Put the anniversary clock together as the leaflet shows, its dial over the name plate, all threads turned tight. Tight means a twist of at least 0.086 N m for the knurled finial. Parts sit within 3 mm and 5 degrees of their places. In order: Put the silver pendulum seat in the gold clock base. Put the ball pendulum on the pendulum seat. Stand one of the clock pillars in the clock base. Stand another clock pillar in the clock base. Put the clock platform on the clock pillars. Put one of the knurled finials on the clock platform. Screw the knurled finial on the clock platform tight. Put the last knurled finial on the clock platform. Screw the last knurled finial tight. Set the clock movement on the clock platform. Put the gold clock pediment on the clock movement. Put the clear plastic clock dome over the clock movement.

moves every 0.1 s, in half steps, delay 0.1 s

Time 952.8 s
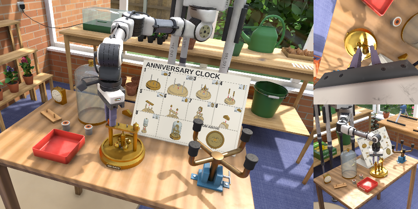C530 R468613407500600499443500582025e475549497

R500500500500500500500
R500500500500502500486
hold
R500500500500500500500
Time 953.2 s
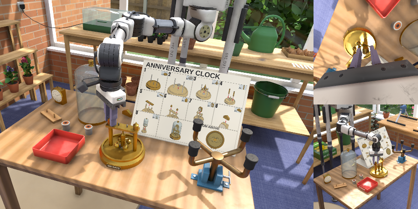C530 R468613407500600500438500579025e475549497

hold
hold
hold
R500500500498524499500
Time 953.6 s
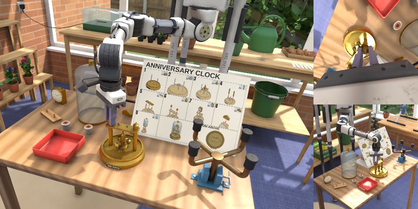C530 R468613407500600500438500579018e475549497

R500500500498566499500
R500500500498598499500e500494496
R500500500498608499500
R500500500498610499500e500492500
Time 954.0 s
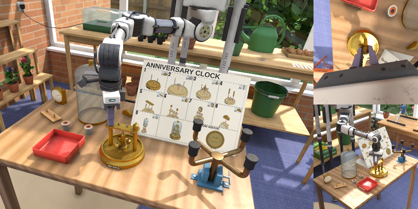C530 R468613407500600500484500599018e475549497

R500500500500610500500
R500500500500610500500e502494497
R500500500500610500500
R500500500500610500500e502492501
